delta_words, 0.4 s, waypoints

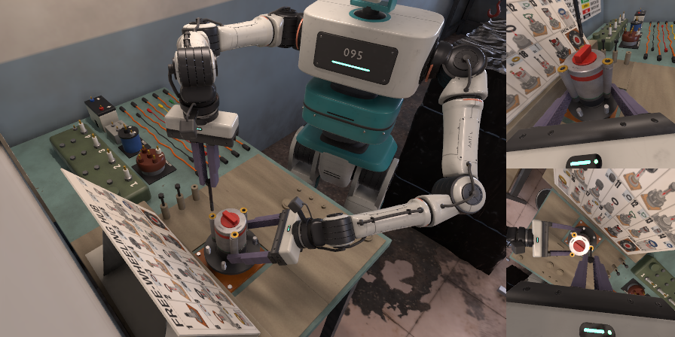R -92 509 513, 0 100 0, -97 0 24, 14. L -28 712 494, -83 50 24, 27 0 96, 95. Base. Camera 1602, 1 68 73, 100 -1 0

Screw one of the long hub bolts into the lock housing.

R down 25 away 1 tipaway 0 close 8 L near 1 tipaway 0 close 9 B500500500
